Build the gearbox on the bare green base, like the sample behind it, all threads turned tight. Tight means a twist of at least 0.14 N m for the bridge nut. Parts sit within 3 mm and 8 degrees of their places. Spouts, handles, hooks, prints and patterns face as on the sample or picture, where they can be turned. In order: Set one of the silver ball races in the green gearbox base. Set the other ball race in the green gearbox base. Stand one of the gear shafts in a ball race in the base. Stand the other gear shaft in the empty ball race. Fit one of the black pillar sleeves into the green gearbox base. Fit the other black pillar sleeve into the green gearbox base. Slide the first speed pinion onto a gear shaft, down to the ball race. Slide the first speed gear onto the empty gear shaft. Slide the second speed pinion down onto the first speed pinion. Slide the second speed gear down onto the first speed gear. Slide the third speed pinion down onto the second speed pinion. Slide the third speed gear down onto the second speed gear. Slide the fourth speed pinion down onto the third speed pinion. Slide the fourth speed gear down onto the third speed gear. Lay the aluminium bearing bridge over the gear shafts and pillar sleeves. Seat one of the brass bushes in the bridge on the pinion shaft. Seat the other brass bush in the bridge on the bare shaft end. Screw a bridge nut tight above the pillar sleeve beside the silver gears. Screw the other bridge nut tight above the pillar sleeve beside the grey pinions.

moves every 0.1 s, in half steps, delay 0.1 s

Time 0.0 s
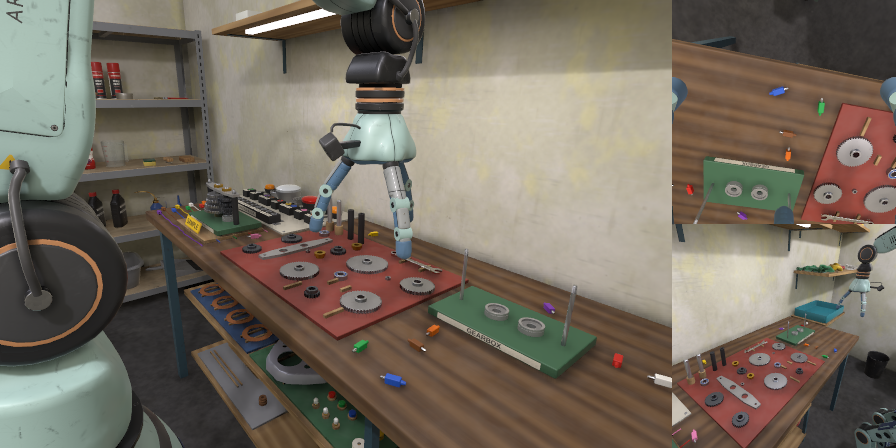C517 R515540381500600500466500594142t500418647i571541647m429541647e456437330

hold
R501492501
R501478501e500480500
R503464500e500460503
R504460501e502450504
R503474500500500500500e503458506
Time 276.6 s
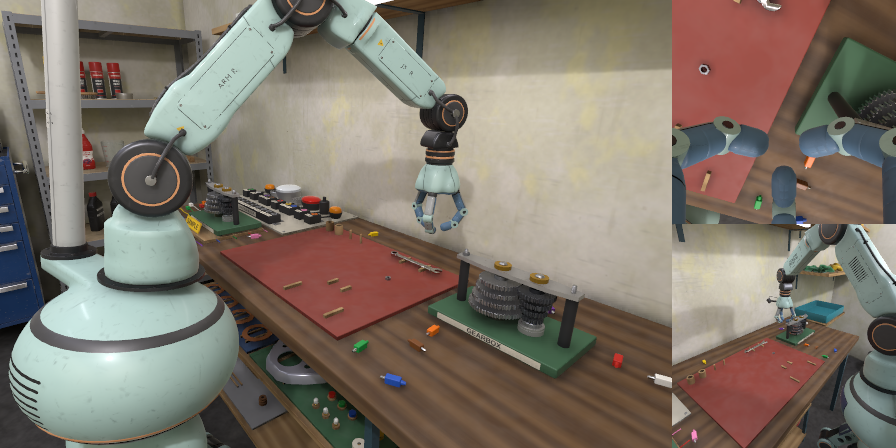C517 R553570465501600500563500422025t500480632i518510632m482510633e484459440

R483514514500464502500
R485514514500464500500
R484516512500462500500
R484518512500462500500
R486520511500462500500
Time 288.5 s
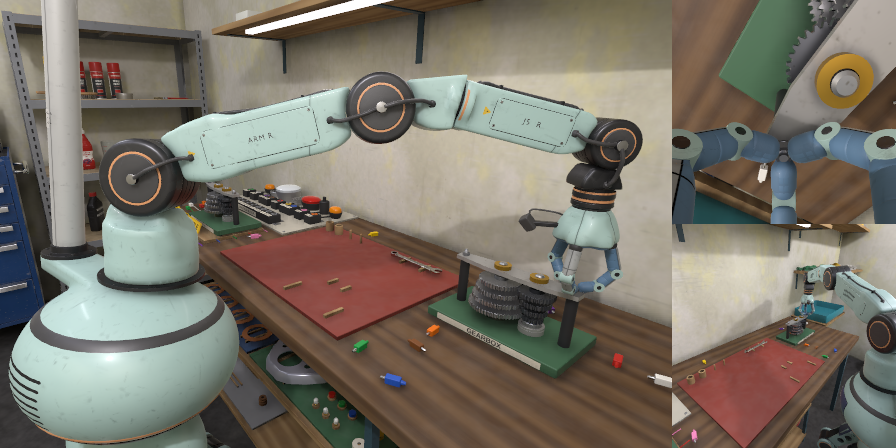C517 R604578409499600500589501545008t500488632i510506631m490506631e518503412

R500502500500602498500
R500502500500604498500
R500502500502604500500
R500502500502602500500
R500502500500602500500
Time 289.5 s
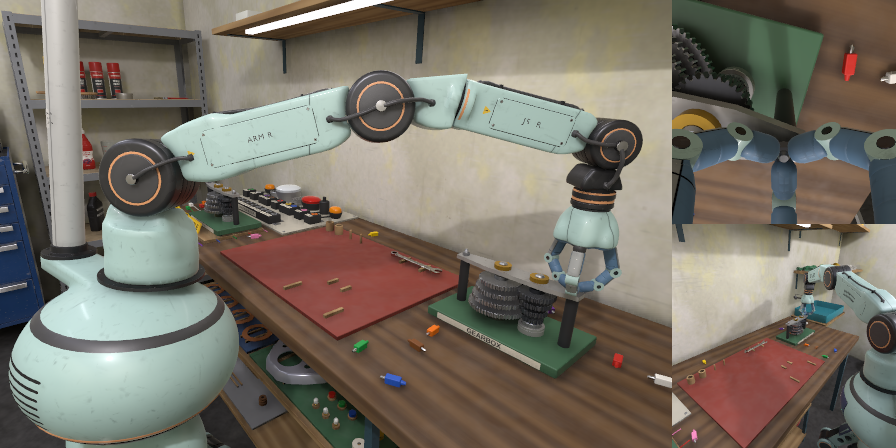C517 R603578409500600500509500400008t500488631i511506631m490506631e517502412

R500500502500604500500
R500500502500604500500
R500500500500602500500
R500500500500604500500
R500500500500604500500
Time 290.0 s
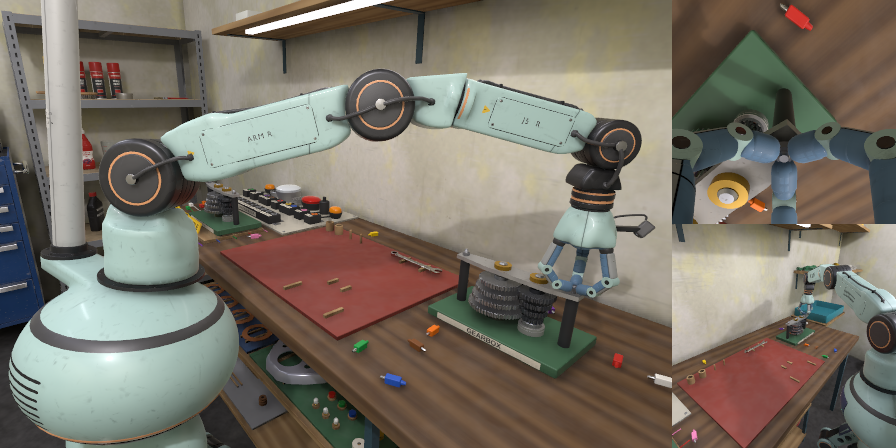C517 R603578409500600500422500437008t500488631i511506631m490506631e517502412

R500500500500604500500
R500500500500596500500
R500500500500560500500
hold
hold
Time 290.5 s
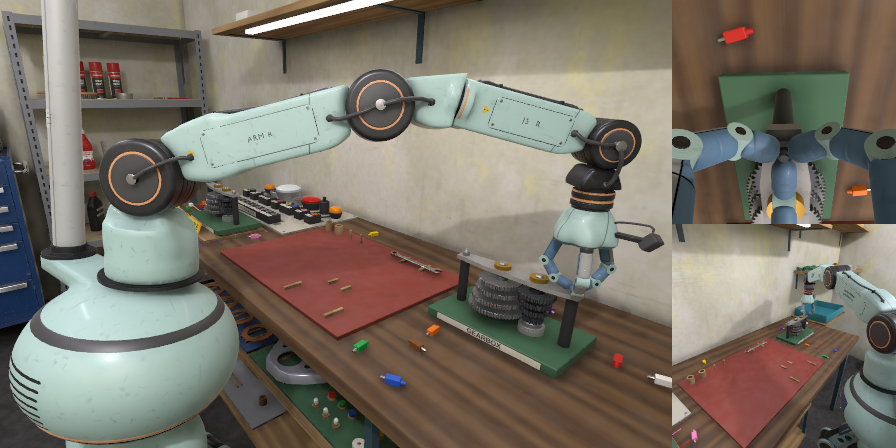C517 R603578409500600500401500488008t500488631i511506631m490506631e517502412

hold
R500500500500498500500t500502499i497499498m503498498
R500500500500490500500t500499500i499500500m501500500
R500500500500452500500t500498500i502501500m498501500
R500502500500414500500t500497500i503501500m497502500
R500502500500398500500
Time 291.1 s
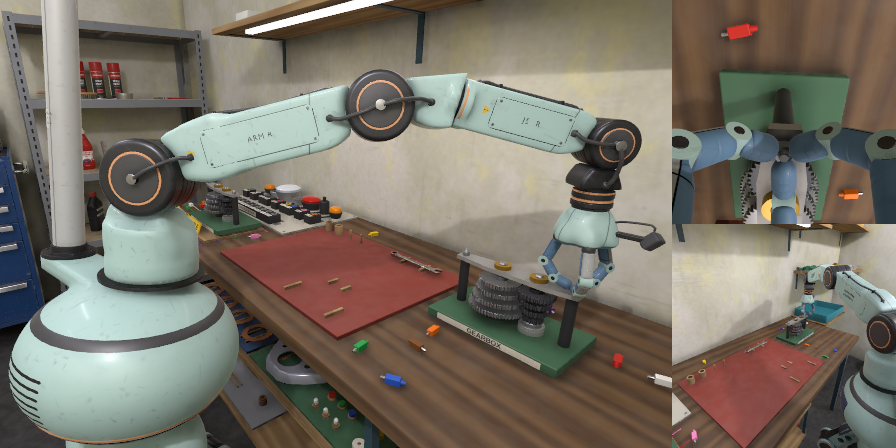C517 R603578409500600500411500455012t500486632i512507632m488507632e517502412

R500500500500396500500
R500500500500394500500
R500500500500394500500
R500500500500394500500t500499500i501501500
R500500500500394500500t500499501i501501501m499501501
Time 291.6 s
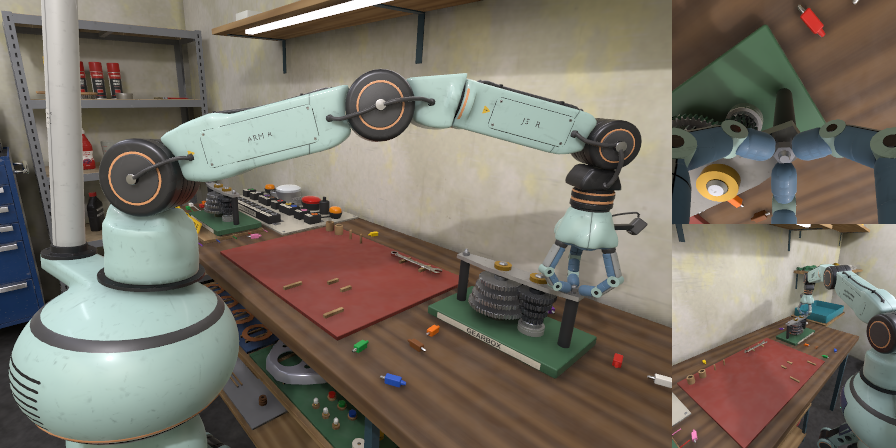C517 R603578409500600500490500401015t500484632i514507632m487508631e517502412

R500500500500394500500
R500500500500392500500
R500500500500394500500
R500500500500394500500
R500500500500394500500
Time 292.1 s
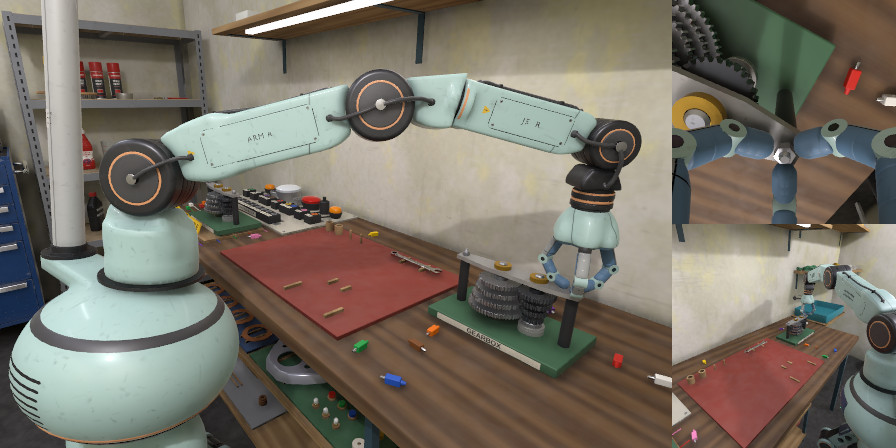C517 R603579409500600500572500431017t500483633i515508633m486509632e517502412

R500500500500396500500
R500500500500394500500
R500500500498394500500
R500500500498394500500
R500500500500394500500
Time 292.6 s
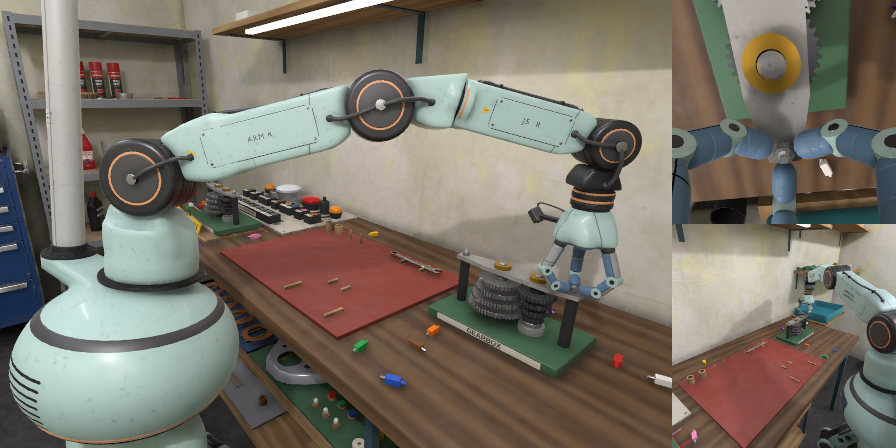C517 R603578409500600500594500533017t500483633i515508633m486509632e517502412

R500500500500394500500
R500500500500394500500
R500500500500396500500
R500500500498394500500
R500500500498394500500
